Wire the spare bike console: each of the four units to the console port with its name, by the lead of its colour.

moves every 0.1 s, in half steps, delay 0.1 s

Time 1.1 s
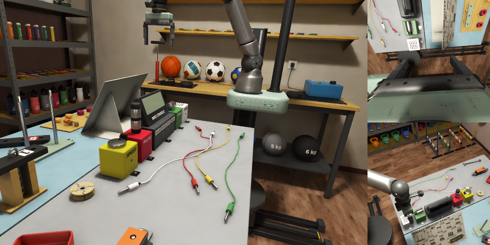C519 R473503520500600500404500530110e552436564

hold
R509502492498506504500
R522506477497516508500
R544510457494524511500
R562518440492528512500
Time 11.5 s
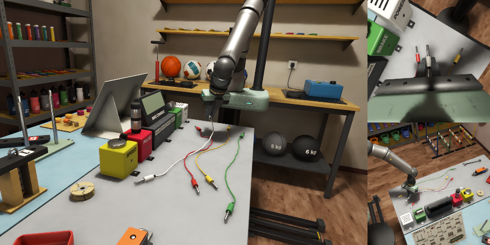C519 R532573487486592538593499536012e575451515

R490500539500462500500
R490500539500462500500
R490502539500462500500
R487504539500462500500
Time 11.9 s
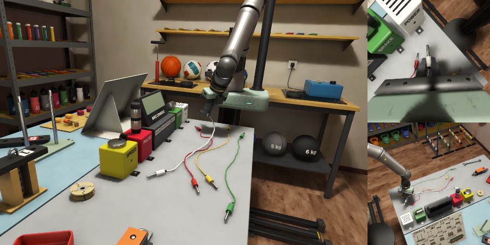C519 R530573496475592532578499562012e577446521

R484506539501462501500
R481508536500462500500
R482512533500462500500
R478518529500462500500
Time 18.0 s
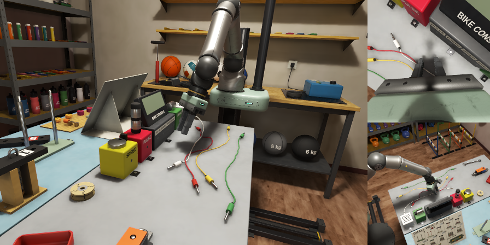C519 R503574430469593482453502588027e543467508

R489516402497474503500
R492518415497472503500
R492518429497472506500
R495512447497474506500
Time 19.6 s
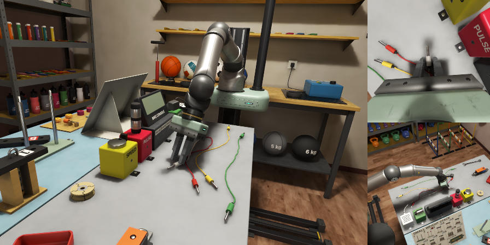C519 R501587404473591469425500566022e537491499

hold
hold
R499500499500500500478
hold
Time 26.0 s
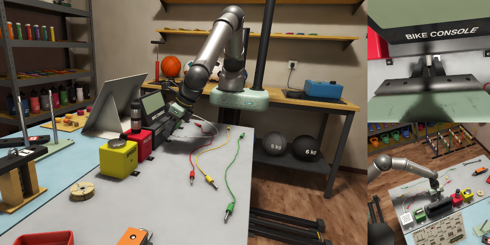C519 R490580444461591513530500595027e549474502

hold
R504484499e494490508
R507468496500498500500e498480513
R509464486500488500500
R512472475500476500500
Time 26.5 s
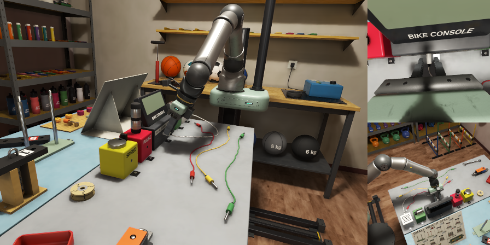C519 R491575444460591512529500596027e549471504

R513480467500468500500
R513488464500464500500
R514494460500462500500
R513496458499462499500
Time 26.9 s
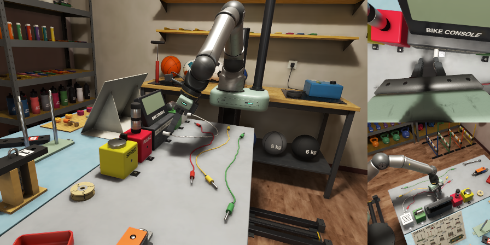C519 R495572436459591502504500600027e550469505

R513498458499462499500
R512502459500462500500
R513504458500462500500
R513504458500462500500
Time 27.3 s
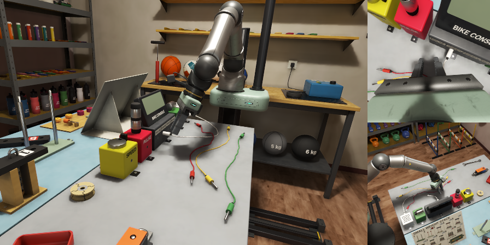C519 R498571427460591490475500597027e547470505

R514504460500464500500
R514504460500464500500
R513502458500462500500
R515504460499462499500
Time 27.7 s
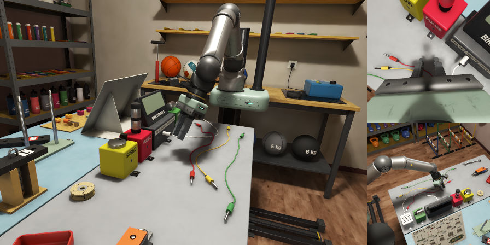C519 R501572418465591479448499586027e544473504

R516504458499462499500
R514504460500462500500
R514506460500462500500
R516506461500462500500
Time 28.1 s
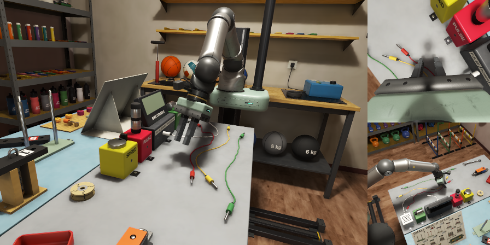C519 R504573408473591470426500567027e538478504

R516508461499462499500
R516508461499462499500
R516510461500462500500
R517510463500462500500
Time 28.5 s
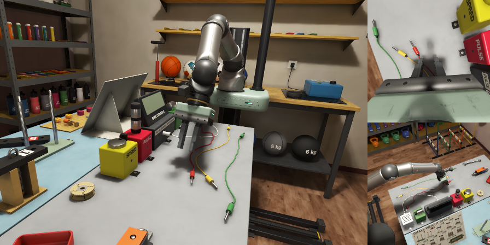C519 R508575400483592464409500542027e533486502

R516512464499462499500
R514514465499464499500
R515516470500468500500
R514514477499474501500
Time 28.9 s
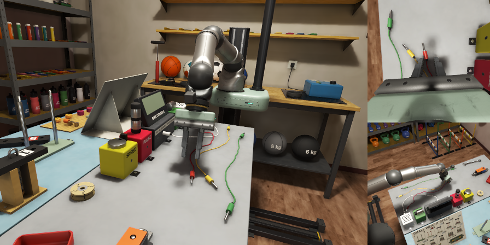C519 R511578391495592460401500513027e530498500

R508508488499484501500
R502502496
hold
hold
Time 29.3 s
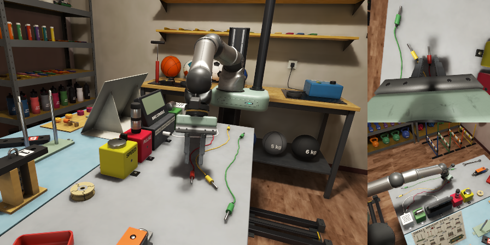C519 R512579390498591460400500506027e531501499

R500516500500502500500
R499530499
R499538499499502499500
R499534499499502499500
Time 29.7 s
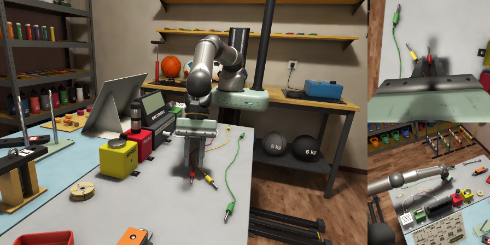C519 R512584389497591459400500507027e531504498

R499524501500502500500
R500514500
R500504500
R500502500
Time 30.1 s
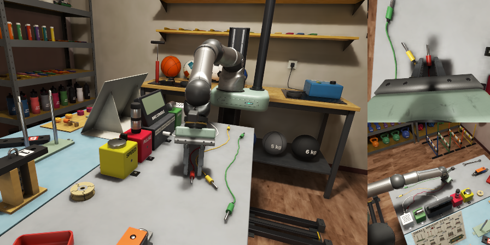C519 R512588389497591459400500508027e531507498

R500500500500500500473
hold
hold
hold
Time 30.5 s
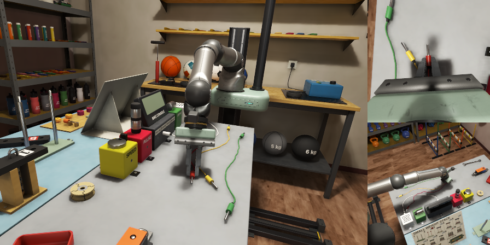C519 R512588389497591459400500508012e531507498

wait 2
R499488501
R497476503500502500500
R496472504499512499500
R496474504499524499500e501472504
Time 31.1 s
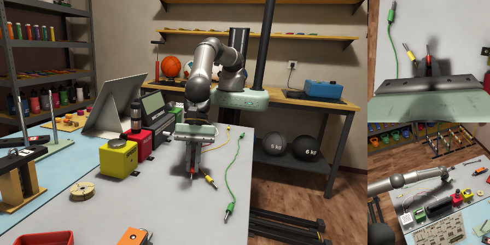C519 R511584390496591459401501512012e531503498

R496472504499532499500
R495474507497536497500
R494476508496536498500
R491478511496536498500
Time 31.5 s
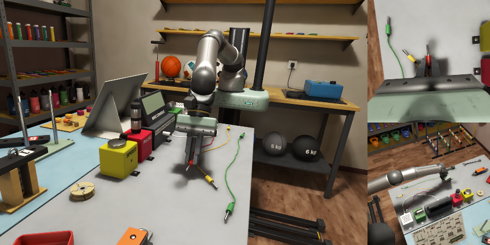C519 R510578391486590459407503537012e533495499

R490480512497538497500
R487482515497538497500
R485484516499538499500
R485488519499538499500
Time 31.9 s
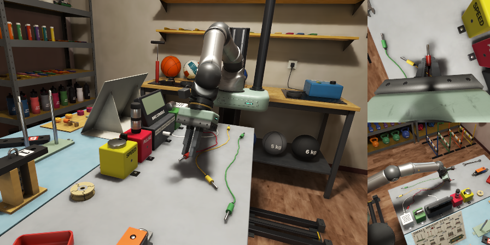C519 R507574395476590463424506565012e538489499

R485492519496536498500
R484496521496536498500
R484498521497538497500
R484500521497538497500
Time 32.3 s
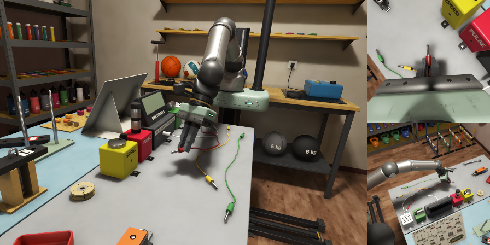C519 R504573399468589468443509581012e543485499

R482500522496536498500
R482502522497536500500
R482504519499538499500
R481506518497538497500
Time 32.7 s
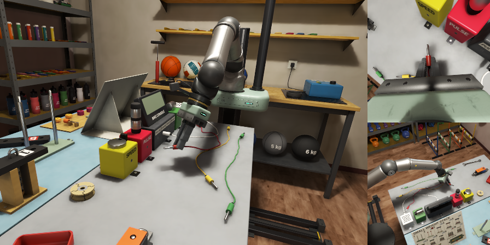C519 R500574403461589476468512594012e546486497

R481506518497536497500
R481508515496536498500
R481512515496538498500
R480512513497538497500
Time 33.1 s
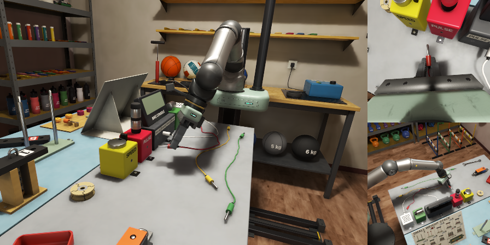C519 R496575407457589485497515599012e548489495

R478514512497536497500
R480516510496536498500
R483516508497532500500
R486514505499526499500
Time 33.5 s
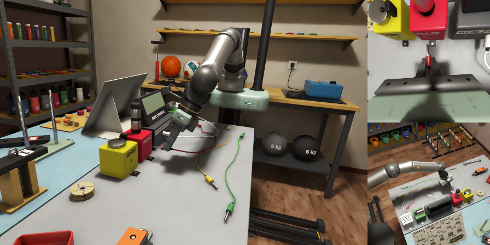C519 R491579409456590494523517596012e547498493

R491508502499514499500
R496502501
hold
hold
R494500503
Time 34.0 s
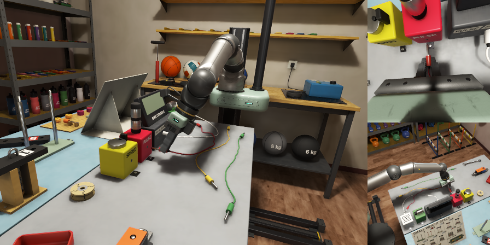C519 R490580410456590497529518594012e546501493

R490500504
R486500505
R484500504
R483500505
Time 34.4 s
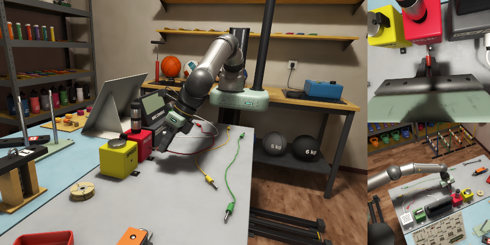C519 R488580410456590497529518594012e544501493

R483500505
R478500506
R477500507
R476500509501502501500
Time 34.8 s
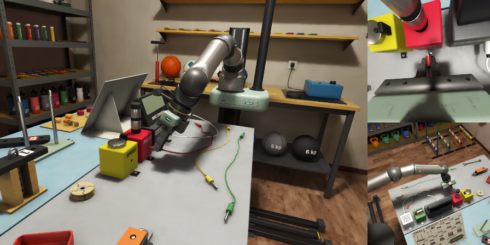C519 R484580412457590497529518594012e542501494

R474500510501502504500
R471500513503502506500
R468500513503504506500
R467500514
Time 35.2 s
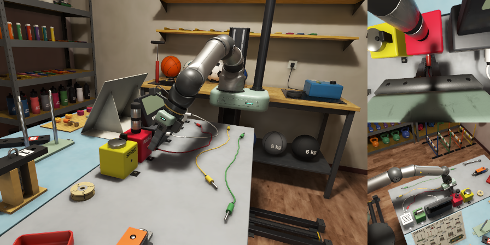C519 R480580413456590497529518594012e541502494

R460500518
R455500519
R452500519
R451500520502504509500
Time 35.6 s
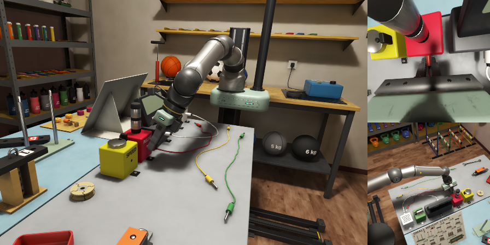C519 R480580413456590497529517594012e540502494

hold
hold
R468500513501502504500
R484500506500500500500
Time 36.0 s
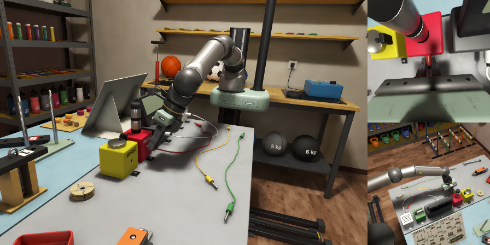C519 R480580413457590497529518594012e540502495

R494500503
R499500501
R499500501
R499500501500502500515
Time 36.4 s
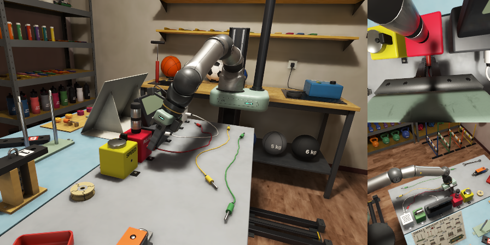C519 R480580413457590496530518594012e540502494

hold
hold
hold
hold
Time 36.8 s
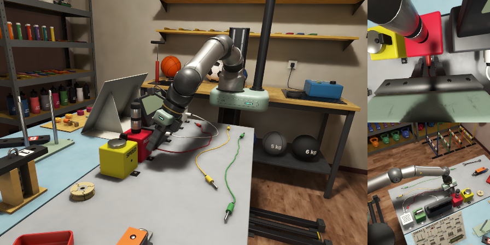C519 R480580413457590497530518594027e540502494

hold
hold
hold
R503484500
R510468505e500466506
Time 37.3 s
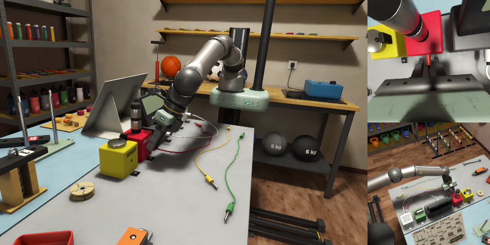C519 R481579413457590497530518594027e541501494

R523460528501508499500
R532464555503518497500
R542476578506524497500
R547492595506524497500
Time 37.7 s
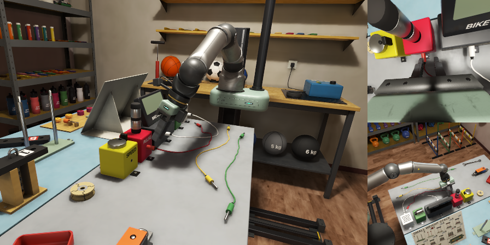C519 R486571421458591501538516591027e545484498

R548502603504522496500
R548504605504522496500
R548506605504524496500
R549506604506524495500e524444532
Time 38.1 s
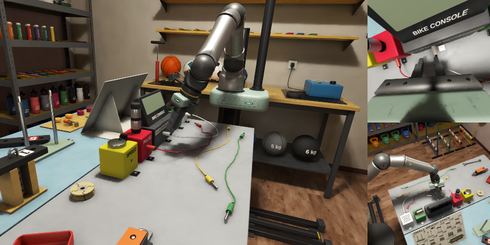C519 R497572443461591511554513583027e554466506

R548506603507524496500e521450532
R548508603506524497500
R548508603504524496500
R546508604506522495500
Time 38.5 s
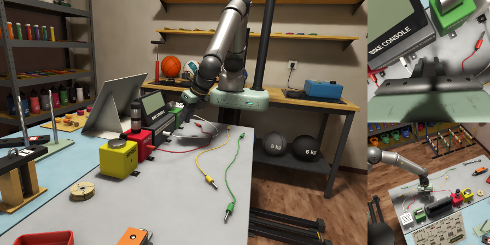C519 R507573466466592521568508573027e559456513

R547514601507522496500
R548518597506524497500
R542518584504524496500
R532518568504522496500e498490513
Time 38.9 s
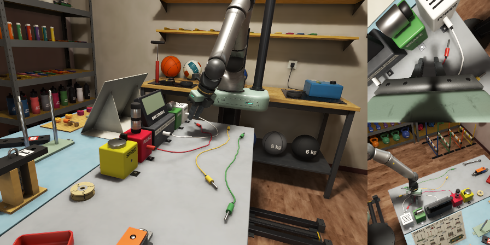C519 R518576488473592529580504560027e563450518

R523514546504522496500
R517510530504520496500
R508506514503514497500
hold
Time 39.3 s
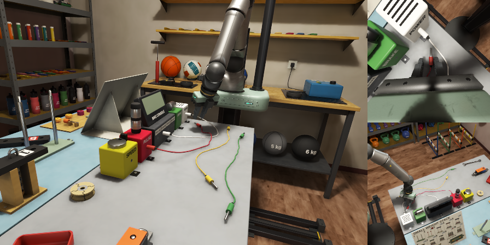C519 R522579498481592535588500547027e562450518

hold
hold
R503516497
R504530496500502500500
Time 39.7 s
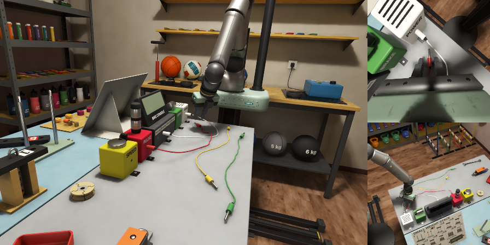C519 R522580498482592536589500546027e561451517

R503536494
R503534494500502500500
R503524497
R501512499500502500500
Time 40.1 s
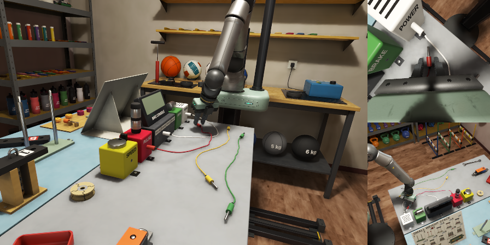C519 R523587497482591536590500544027e561456512

R500506500
hold
hold
R500500500500500500473
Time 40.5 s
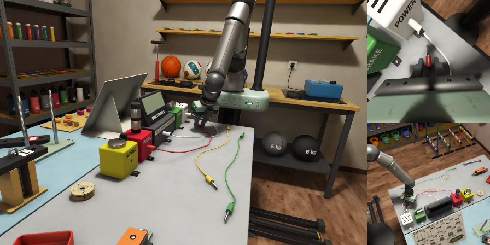C519 R523588497482591537590500544027e561456512

hold
hold
hold
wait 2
R497484494
